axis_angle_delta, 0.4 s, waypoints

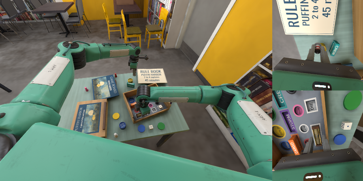R 423 44 45, 0 0 -100, -82 -57 0, 27. L 745 168 92, 1 0 -100, -100 -8 -1, 18. Base. Camera 131 17 646, 61 14 -78, 22 -98 0

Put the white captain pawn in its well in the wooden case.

right position: -5.1 3.9 5.9; rotation: 0.73 -0.27 0.63 0.1; gripper: 3.0
left position: -6.5 -9.3 3.7; rotation: -0.18 0.98 -0.06 0.3; gripper: 1.4
base: 0.0 0.0 0.0
